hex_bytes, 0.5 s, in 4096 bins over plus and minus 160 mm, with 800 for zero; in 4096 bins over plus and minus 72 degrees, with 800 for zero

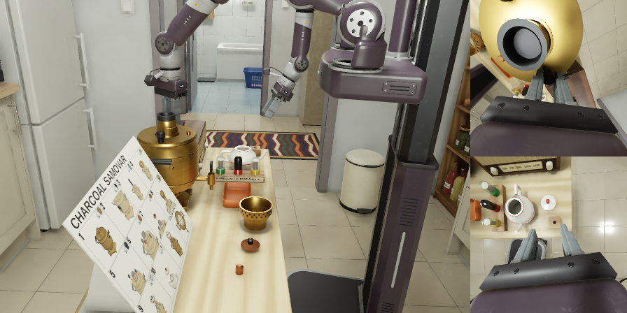R 137 423 1477, -49 87 -5, -11 0 99, 46. L -186 352 1142, 0 100 0, -76 0 65, 24. Base. Camera 608, 1 38 92, 100 -2 0

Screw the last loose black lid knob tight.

8008008008008008008337FE8078188017FFD7CCE0800800800
